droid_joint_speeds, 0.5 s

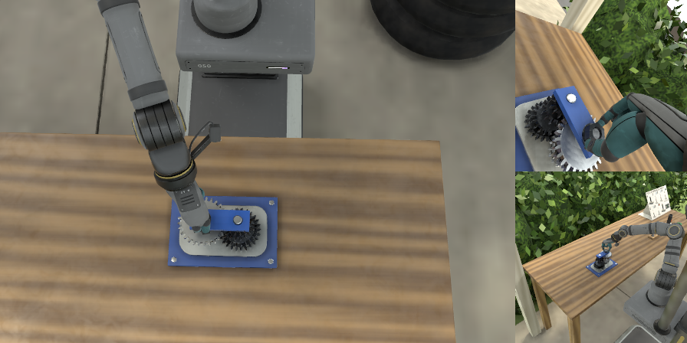R joints 71 38 76 108 -42 31 3, 528 -18 133, 0 0 -100, 95 32 0, 11, tips 13 23 104, 13 56 105, 6 37 55. Torso joints 534. Base. Camera 708 86 1035, -28 -1 -96, -3 100 0

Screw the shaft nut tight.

[-0.61, -0.48, -0.61, 0.08, -0.26, 0.00, 1.28, 1.00, 0.000, 0.000, 0.000, 0.000, 0.000, 0.000, 0.000, 0.001, -0.003, -0.002, 0.000, 0.000, 0.000]
